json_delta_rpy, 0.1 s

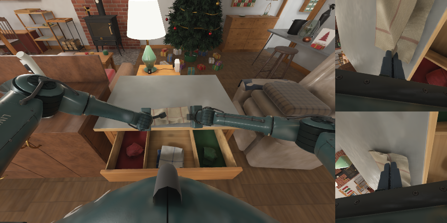R 594 -125 794, 67 20 -71, -72 -2 -69, 2. L 579 113 796, 70 9 -71, -71 -1 -70, 2. Base. Head 0 45. Camera 111 0 1320, 71 0 -71, 0 -100 0

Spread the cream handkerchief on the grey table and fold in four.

{"right": {"position": {"x": -0.8, "y": 0.1, "z": -2.6}, "grip": 0.00}, "left": {"position": {"x": -2.4, "y": -0.4, "z": -2.8}, "rotation": {"roll": 0.0, "pitch": -0.3, "yaw": 0.0}, "grip": 0.00}}
